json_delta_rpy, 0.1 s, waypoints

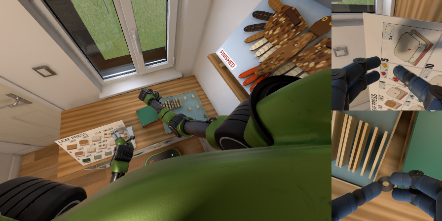R 578 -103 895, 1 -5 -100, -39 92 -5, 11, tips 0 -15 129, 12 13 130, -12 13 131. L 365 229 1050, 87 33 -37, -39 0 -92, 18, tips 0 18 146, 12 -17 146, -12 -17 147. Base. Head -20 64. Camera 90 -20 1771, 40 -15 -90, -34 -94 0

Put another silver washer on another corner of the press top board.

{"right": {"position": {"x": 18.9, "y": 44.4, "z": -19.8}, "rotation": {"roll": 0.2, "pitch": -0.6, "yaw": 9.5}, "grip": 0.00, "thumb": {"thumb_x": 0.0, "thumb_y": 2.9, "thumb_z": -1.3}, "index": {"index_x": 0.0, "index_y": -2.2, "index_z": -1.1}, "middle": {"middle_x": 0.0, "middle_y": -2.2, "middle_z": -1.1}}, "left": {"position": {"x": 0.2, "y": -0.1, "z": -0.1}, "rotation": {"roll": -0.3, "pitch": 0.2, "yaw": 0.0}, "thumb": {"thumb_x": 0.0, "thumb_y": -0.6, "thumb_z": -0.5}, "index": {"index_x": 0.0, "index_y": 0.5, "index_z": -0.1}, "middle": {"middle_x": 0.0, "middle_y": -0.1, "middle_z": 0.0}}, "base": {"forward": 0.3, "left": 0.1, "turn_left": 0.1}, "head": {"pan": 0.1, "tilt": 0.0}}
